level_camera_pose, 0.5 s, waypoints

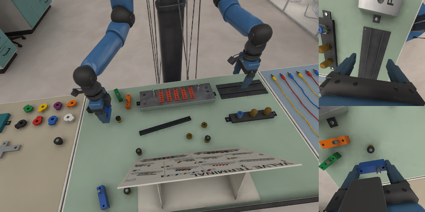R -286 593 415, 0 100 0, 5 0 -100, 76. L 349 572 568, 0 100 0, -10 0 99, 88. Base. Camera 659, -6 80 60, 100 7 0
R428648354500600500505500400076 L587643392500600500490500599088 B500500500

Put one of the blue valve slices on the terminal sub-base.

R476644359500600500507500400064
